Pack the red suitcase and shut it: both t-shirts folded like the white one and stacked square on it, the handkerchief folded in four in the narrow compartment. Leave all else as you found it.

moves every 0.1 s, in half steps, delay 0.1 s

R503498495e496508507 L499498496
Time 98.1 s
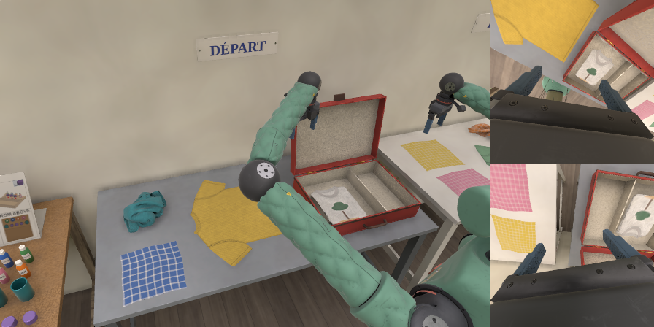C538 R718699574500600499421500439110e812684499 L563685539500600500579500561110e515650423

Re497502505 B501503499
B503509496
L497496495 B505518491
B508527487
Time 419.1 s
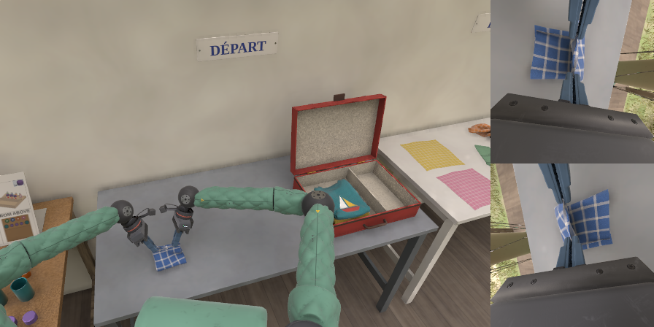C538 R433778470470586458463531588003e572713461 L415778463549586485524470408002e325697365

R487518530492498498500 L485518527490502498500e529530540
R488522526490498498500 L488522526490502498500e534528539
R491524522491498496500e449524506 L491524522490502498500
R492524517491498496500e456520504 L492526517491502496500
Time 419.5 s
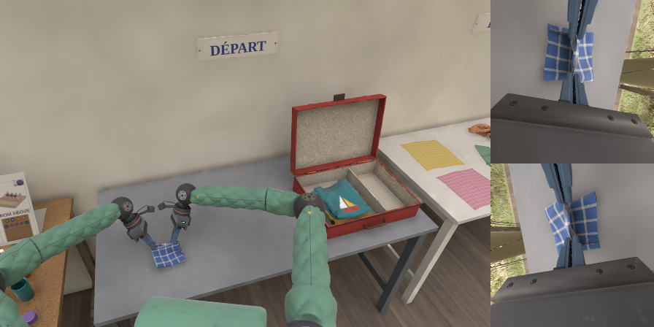C538 R430783477473583451462538584003e563717462 L412783470551583477522462410002e331703372

R493526513490498498500 L493526513491502496500
R496532507490498498500 L494530507492502498500
R495528503493498496500 L497528503492502498500
R498516500 L498516500
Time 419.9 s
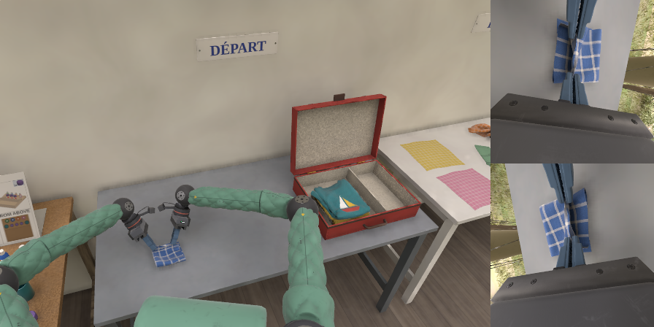C538 R429789479475580445462544581003e559720463 L411789473553580472519456412002e334707375

L499504498
R500496498500500500500
hold
hold
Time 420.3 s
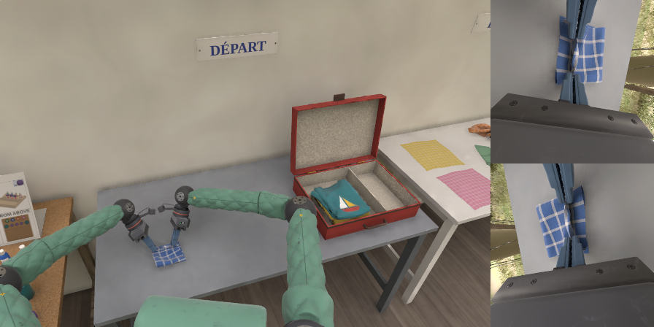C538 R429791479476580444462545581003e558721463 L411791473553580470519455413002e335709376

hold
hold
hold
R501498494490498498500 L501496496491502496500
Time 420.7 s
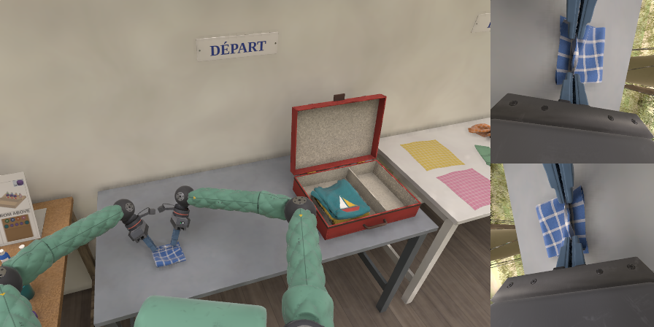C538 R429791480476580444462545581003e557722463 L411791473553580470519455413002e335709376

R501498494482496496511 L501496494483504492512
L501500494487504495500
R499496498496498499500
R501494496
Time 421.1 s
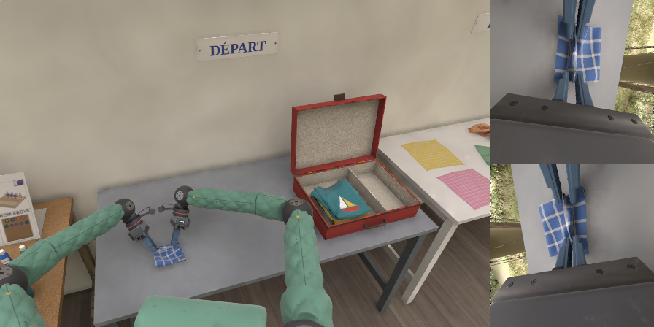C538 R429791479479575438462552576013e555724463 L411791473555575463516447416014e337712378

hold
L499496498
hold
hold
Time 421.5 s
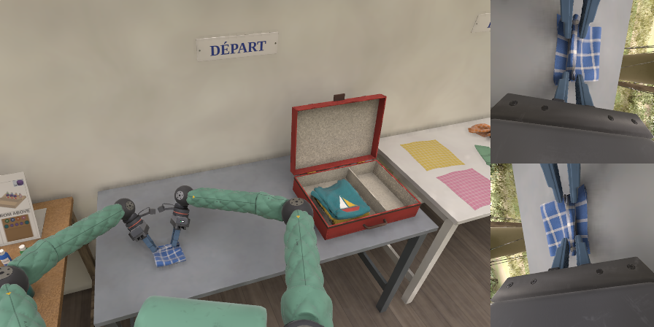C538 R429791479479575437461552576014e555724463 L411791472555575463516447416014e338712378

hold
hold
hold
hold
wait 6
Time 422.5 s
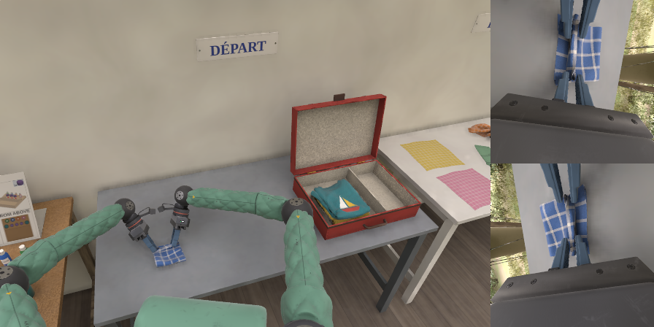C538 R429791479479575437461552576014e555724463 L411791473555575463516447416014e338712378

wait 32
L500496498502500500500
R497498503510502502500 L497498503511498505500
R496500509521506505500 L496500509521496507500e498494500
R495498513527506507500 L495498513525494508500
R494500517527506508500 L494498517526494510500
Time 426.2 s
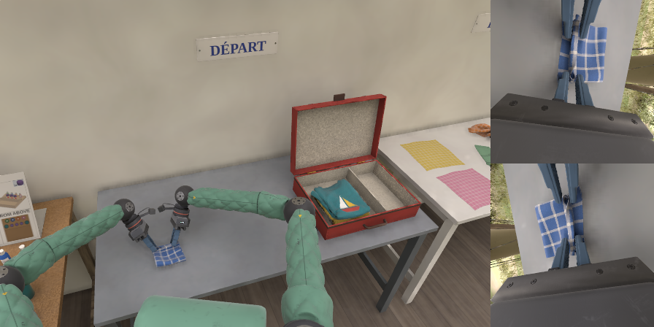C538 R428791481476580446462544582014e557722463 L411791474553580472519456412014e336710377

R490500524527506508500e498488501 L491500522526494510500
R489502528527506508500 L489502528526494510500
R487496528525506508500 L489498530525494508500
R491496529525506508503 L487494528525494508503
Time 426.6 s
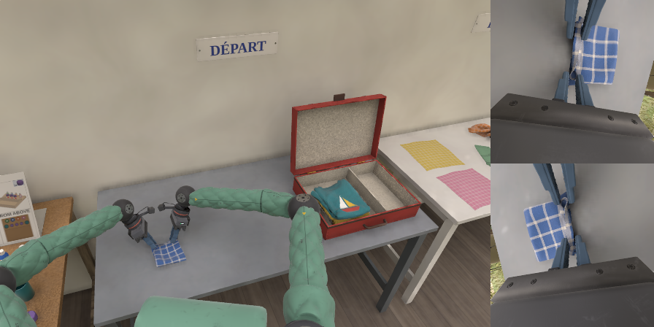C538 R426792486468587463463525590014e560718463 L409792480547588490526475407014e333706374

R495484519519504505500 L481480518519496507500e496488501
R502474509512502501503 L476464505511496507504
R505460503511502496500 L468446494508498508500
R506452499512502495506 L458434488508498510505
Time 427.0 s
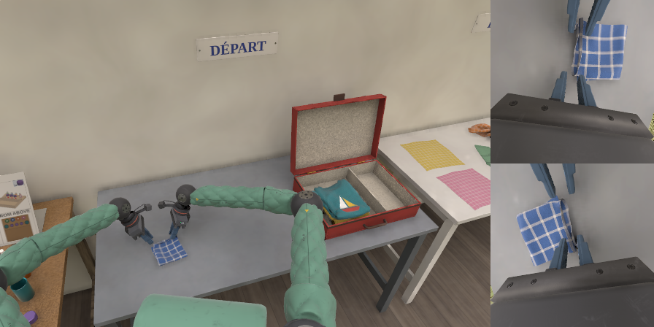C538 R426789490466591475465512593019e563714463 L405787483543590502529488405021e330701371

R503446495512502493500 L451428482505498512500e485456478
R503448488513500489505 L450428476503500513504
R505454479513500489500 L452432468501500515500
R506456468511500488504 L449432463500500516504
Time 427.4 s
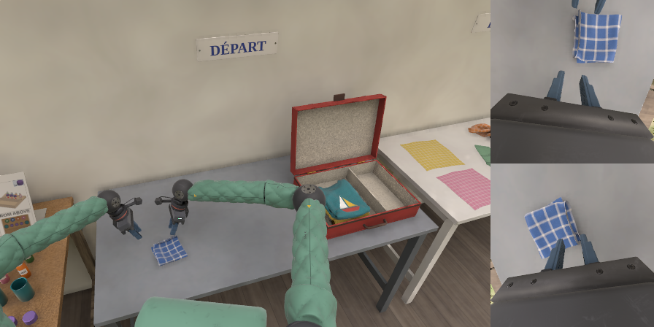C538 R427777488472595485467505594030e564704463 L393771478533594506531495405030e324688362

R507464463511502488500 L451438457498500516500e488458474
R508466459511500490504 L453440454499500514504e487456470
R508472457508500492500 L455446448501500515500e484464465
R506476456508500492500 L457450447501500515500e482472463
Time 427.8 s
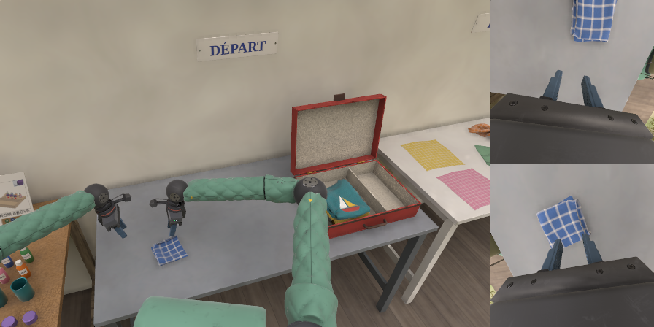C538 R429770480479597493468500595038e564697463 L383759469522597506532499405038e319677352

R505482462506500493500 L464458452500500510500e487480470
R503486472503500495500 L476472463499500506500e492488482
R504494484 L491486479499500504500
R501496494500500498500 L498492493500500502503
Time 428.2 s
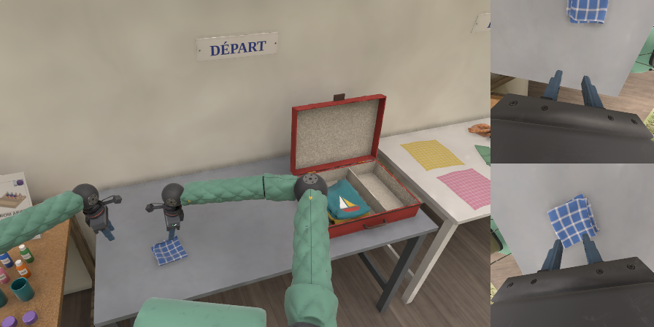C538 R429768474483598496468498595038e563693463 L377752461517598506532500405038e316672345

hold
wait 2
L502496499
hold
hold
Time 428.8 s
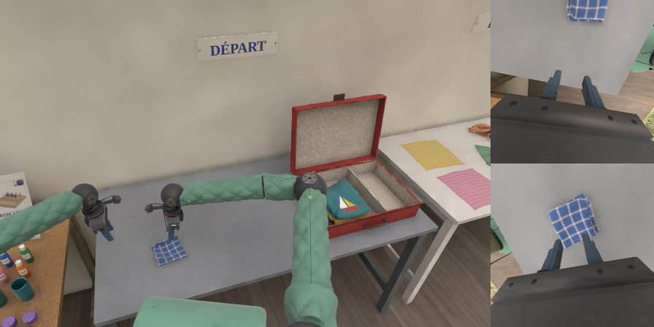C538 R429768474483599496468498595038e563693463 L377752461517598506532500405041e316672345

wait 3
R502496499 L505496497
R505496497
L502496499
hold
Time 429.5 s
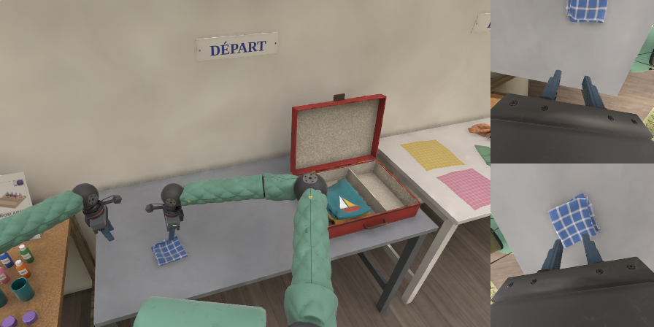C538 R430768474483599496468498595038e564693463 L377752461517598506532500405041e316671345

hold
R493506513501498496500
R483514527500494492494
R474530541499490485500e422510510
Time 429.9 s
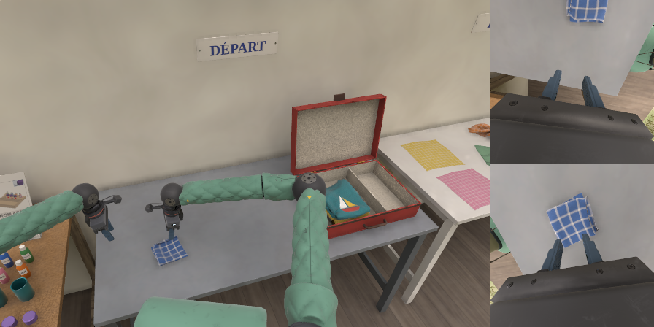C538 R429769476485599496467499594038e562693463 L377752461517598506532500405041e316672345

R470544548500486482490
R475556543503486480500 L500498498
R486564534502488482500
R493556521
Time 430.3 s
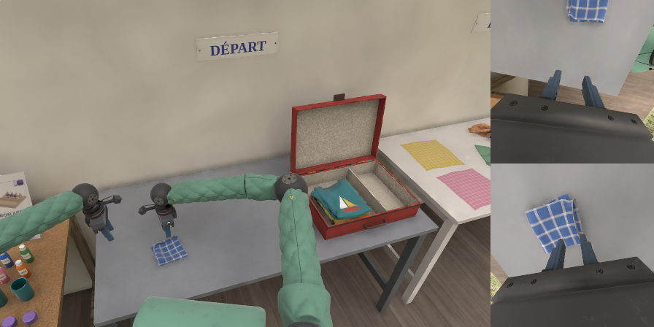C538 R423780486499600495458504591028e547695465 L377753462517598506532500405041e316672345

R500544508500498498500
R503536503
R502532500
R500528498
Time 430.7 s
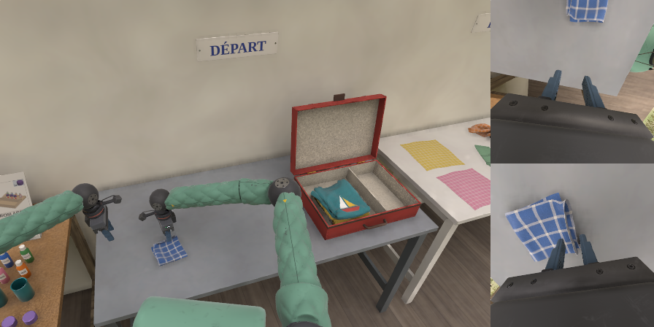C538 R422791488502600495456505590028e542702465 L377752461517598506532500405041e316671345

R500522498
R502514500
R502508499
R502502499
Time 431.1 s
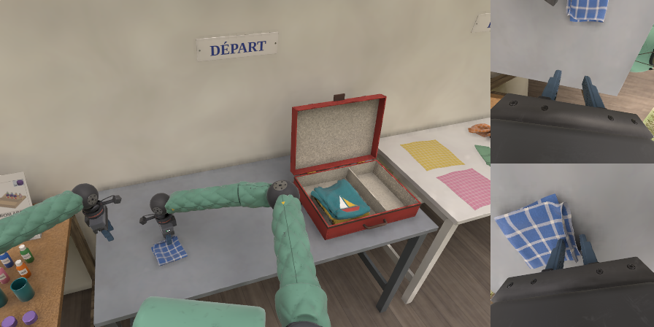C538 R422795488502600495457505590029e541704465 L377753461517598506532500405041e316672345

R502500499500500500494
R505502497
R505502495500500500488
R506500493
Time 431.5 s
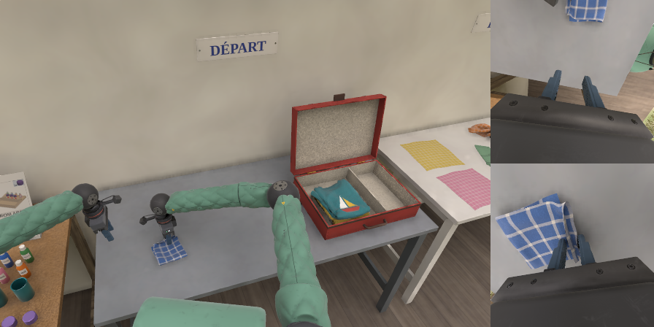C538 R422795488502600495456505590017e541704465 L377752461517598506532500405041e316672345

R505500495500500500493
R506502493
R504502493500500500497
R504500493
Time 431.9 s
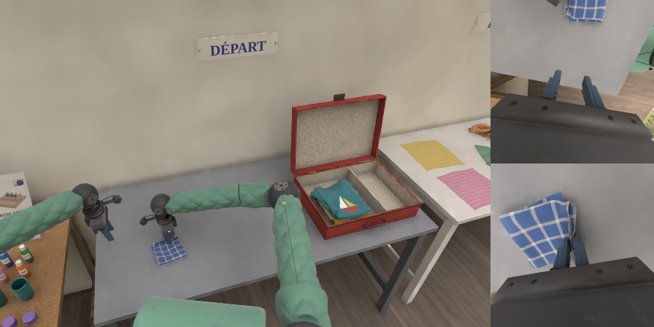C538 R423794487502600495456505590007e542704465 L377753461517598506532500405041e316672345

R504502491
R506504491
R506504493
hold
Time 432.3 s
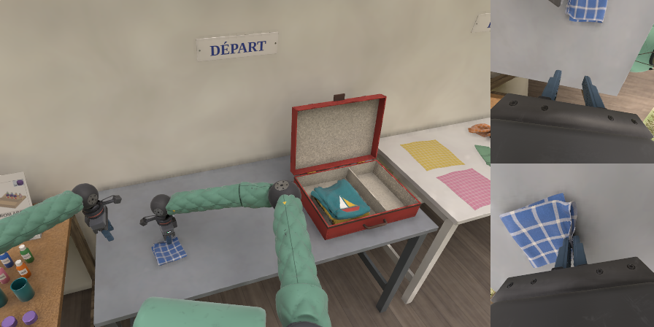C538 R423794486502600495457505590006e542704465 L377752461517598506532500405041e316672345

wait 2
R503492495
R503482495
R504470491498502500495
R504462484496504499500e492488500 Le506510516
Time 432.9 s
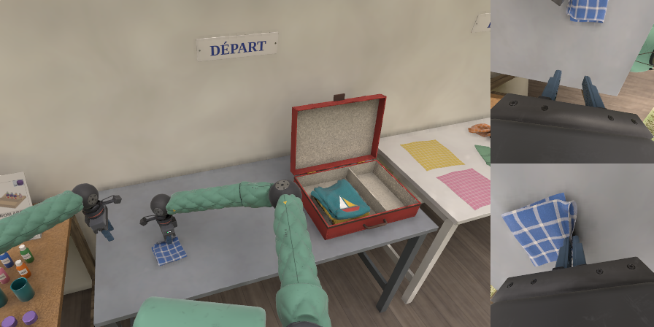C538 R423793485502600495457505590004e543703465 L377753461517598506532500405041e316672345

R506466477494504499500
R509476471493504496500
R508492473489504495500
R505506479483506494500
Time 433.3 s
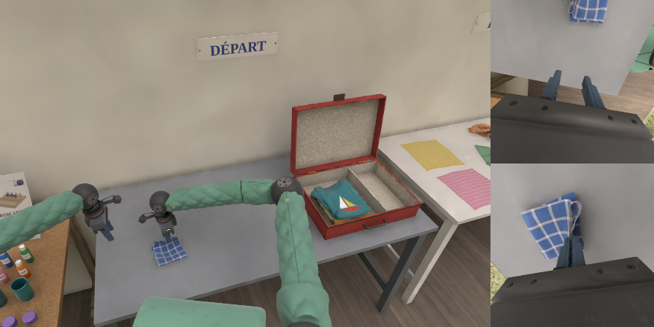C538 R424787481503600491459510591002e544699465 L377752461517598506532500405041e316672345

R503518488478506491500
R501522496476504490500
R500520502473502492500
R501514504475500492500
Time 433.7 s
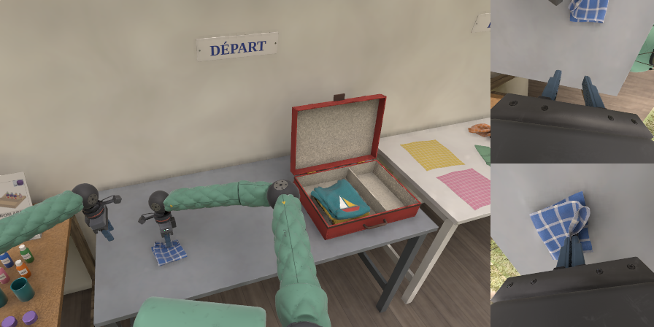C538 R425790479509597476464526590002e540704465 L377753461517598506532500405041e316672345

R501506502485500494500
R500500500
R502498499
hold
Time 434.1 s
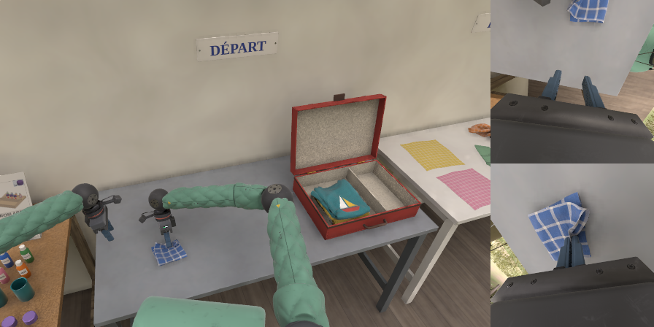C538 R424792479512593464465538586002e536708465 L377753461517598506532500405041e316671345

hold
hold
R502500500
hold
hold
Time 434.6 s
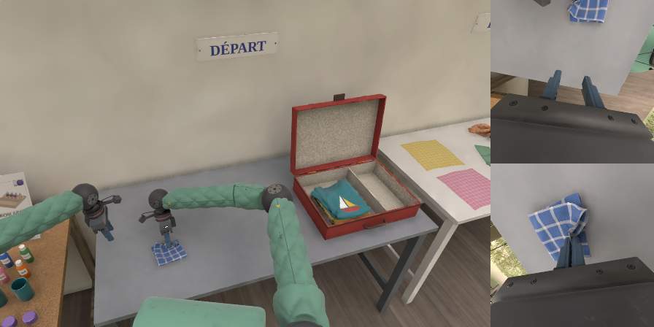C538 R424793480512593464465538586002e536708465 L377752461517598506532500405041e316672345

R501500504492500498500
R500502508485500494512
R501502506487500495500
hold
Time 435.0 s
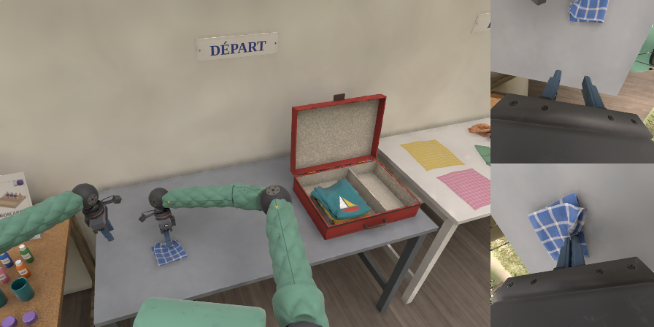C538 R424793481514590458466544583002e533711464 L377752461517598506532500405041e316672345

hold
R504500501502500500500
R501500506509500504500
R499500514519500507500
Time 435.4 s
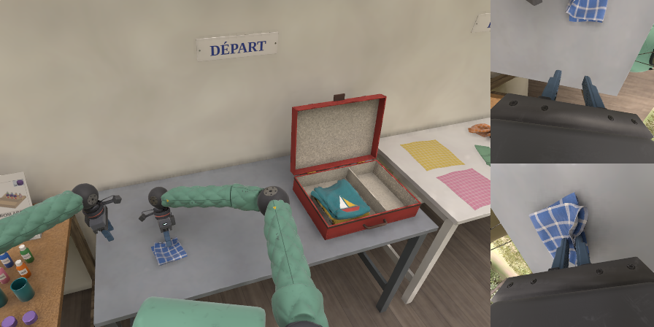C538 R424793481515589457466545583014e533711464 L377752461517598506532500405041e316672345

R497500522525500508500
R494500525527500508500
R492496527526500510500e494486501
R492490525524500510503
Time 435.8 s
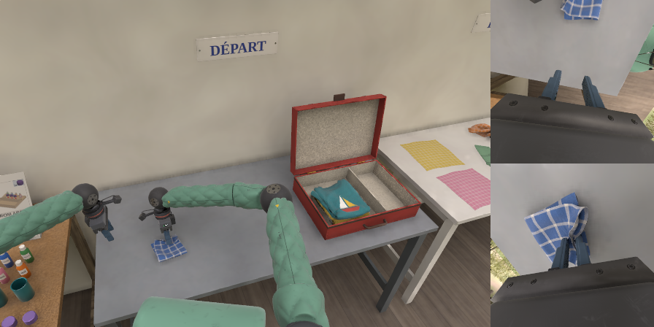C538 R423793485510596472465529589014e535708465 L377753461517598506532500405041e316672345

R496476518521500507500
R501464502515500506513
R506444491513500507500
R511434478515500508510
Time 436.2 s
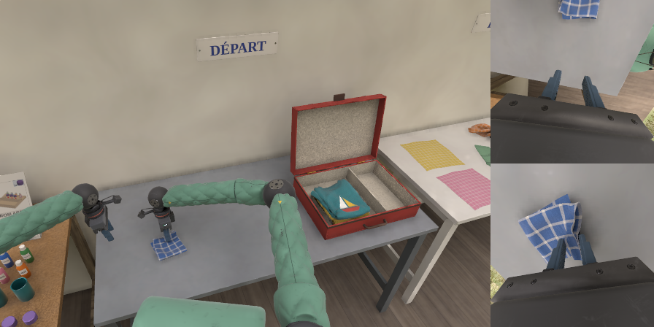C538 R421789489505599487463514592027e538702465 L377753461517598506532500405041e316671345

R518438461514498510500
R523448446512498509505
R528466437510498509500
R528476435510496511500
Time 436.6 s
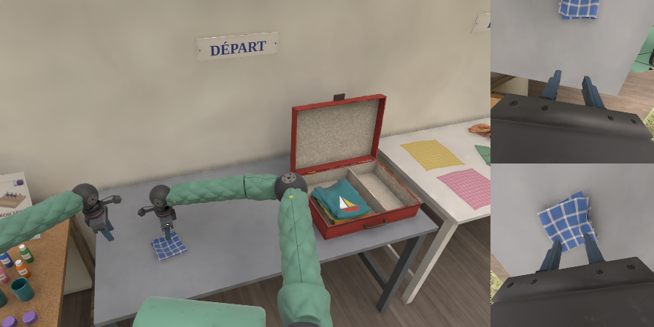C538 R424777482498600497462502592042e548694464 L377752461517598506532500405041e316671345

R525488446506496508500e532498497
R518494459503498505500e519500498
R509496478501500502500
R504498491500500502503
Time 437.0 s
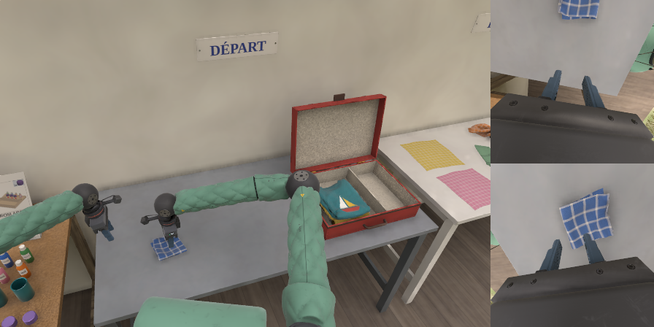C538 R429774469492600503460494591042e557691463 L377752461517598506532500405041e316672345

hold
hold
hold
hold
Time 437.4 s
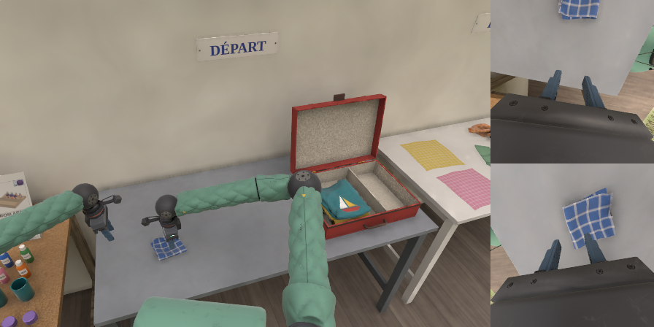C538 R430774469492600503460494591045e558691463 L377752461517598506532500405041e316672345

hold
hold
R500496498
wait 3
R500520502503498497497
R497544505506496493500
R496556507506496491500
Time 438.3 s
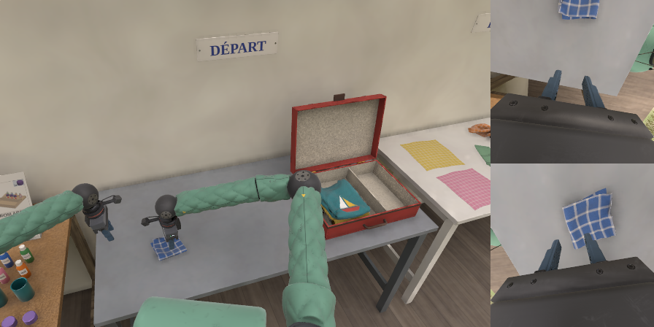C538 R429776469492600503459494591045e557692464 L377752461517598506532500405041e316671345

R496554507506496491500
R499548504
R500538498e477524503
R502532499
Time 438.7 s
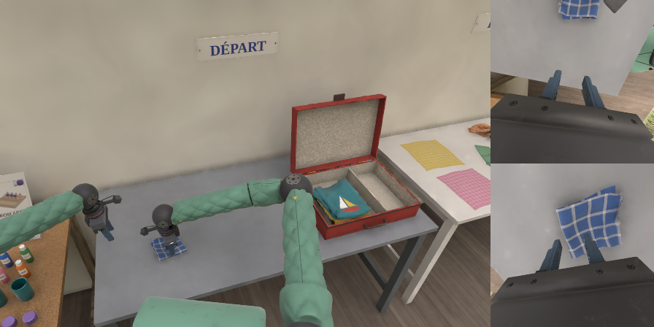C538 R428789471498600507457493590042e551697464 L377753462517598506532500405041e316671345

R502528499
R502520499
R502510499
R502504499
